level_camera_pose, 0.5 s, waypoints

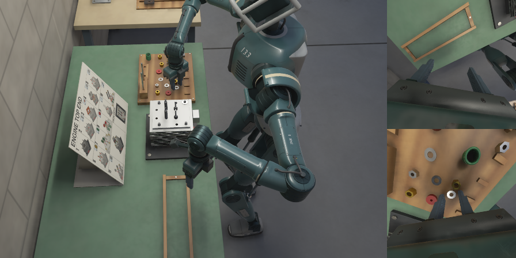R -67 1362 1328, 0 100 0, 73 0 68, 32. L 26 1171 727, 0 100 1, 61 -1 79, 82. Base. Camera 1382, 1 79 62, 100 -1 0
R483840582500600500573500568032 L506793432500600501561499579082 B500500500

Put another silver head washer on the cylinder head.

R483843582500600500573500569032 L506793432500600500561500579082
